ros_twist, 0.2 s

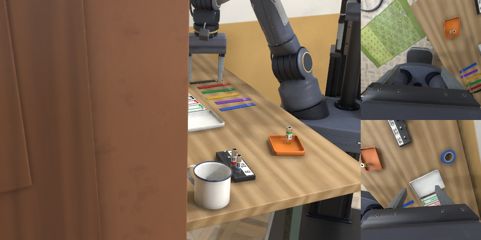R 435 -412 177, -1 0 -100, 29 -96 0, 74. L 309 0 267, 0 0 -100, 0 -100 0, 110. Camera 1729 -79 653, -87 -27 -42, -30 95 0

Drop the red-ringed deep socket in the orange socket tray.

right_twist: {linear: {x: 0.196, y: 0.131, z: -0.021}, angular: {x: 0.01, y: -0.02, z: 0.27}}
right_gripper: {position: 0.069}
left_twist: {linear: {x: 0.000, y: 0.000, z: 0.000}, angular: {x: 0.00, y: 0.00, z: 0.00}}
left_gripper: {position: 0.110}
